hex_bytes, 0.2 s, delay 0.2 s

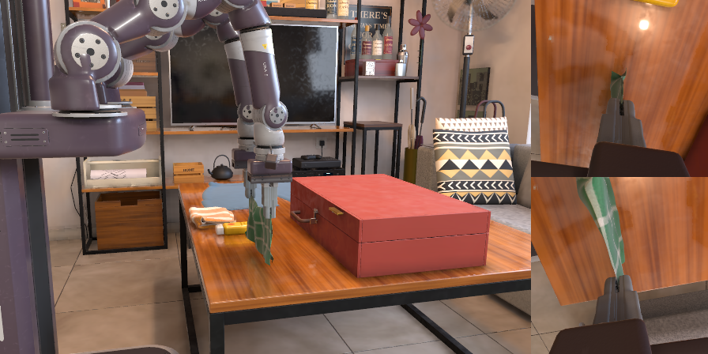R 10 268 1006, 0 100 0, 98 0 22, 2. L -41 268 1207, 0 100 0, 97 0 23, 2. Base. Camera 423, 0 18 98, 100 0 0

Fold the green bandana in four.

7FC816817800800800FF17FA81C817800800800FD4800800800
